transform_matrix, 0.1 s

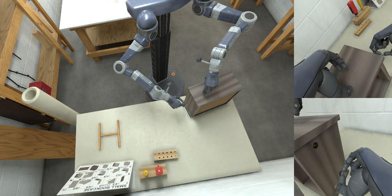R 500 -172 941, 5 72 -69, 100 0 6, 3, tips 17 34 106, 19 58 108, 7 45 63, -10 43 56, -22 41 51. L 534 -38 1092, 0 0 -100, -76 65 0, 44, tips 15 -17 124, 24 -76 125, 7 -77 125, -10 -40 66, -22 -39 60. Base. Camera 792 -545 2031, -38 13 -91, 48 87 -8
right matrix: -0.044 0.998 0.047 0.500 0.692 -0.004 0.722 -0.172 0.721 0.065 -0.690 0.941; gripper: 0.003; thumb: 0.017 0.034 0.106; index: 0.019 0.058 0.108; middle: 0.007 0.045 0.063; ring: -0.010 0.043 0.056; little: -0.022 0.041 0.051
left matrix: -0.650 -0.760 0.000 0.534 -0.760 0.650 -0.002 -0.038 0.001 -0.001 -1.000 1.092; gripper: 0.044; thumb: 0.015 -0.017 0.124; index: 0.024 -0.076 0.125; middle: 0.007 -0.077 0.125; ring: -0.010 -0.040 0.066; little: -0.022 -0.039 0.060
base: 0.000 0.000 0.000

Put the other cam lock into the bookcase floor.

right matrix: -0.004 0.998 0.069 0.503 0.573 -0.054 0.818 -0.162 0.819 0.042 -0.572 0.962; gripper: 0.000; thumb: 0.017 0.039 0.103; index: 0.020 0.050 0.104; little: -0.021 0.041 0.051
left matrix: -0.650 -0.760 0.000 0.534 -0.760 0.650 -0.001 -0.038 0.001 -0.001 -1.000 1.092; thumb: 0.015 -0.018 0.124; little: -0.021 -0.039 0.060
